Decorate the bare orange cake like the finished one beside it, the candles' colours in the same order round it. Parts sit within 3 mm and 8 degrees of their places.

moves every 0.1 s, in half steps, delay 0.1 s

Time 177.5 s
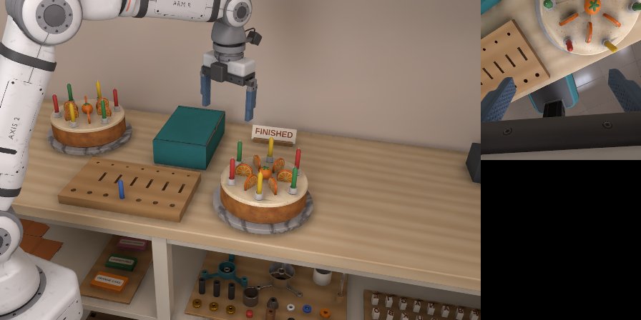C531 R498620503500600500581500442110e425552448

done
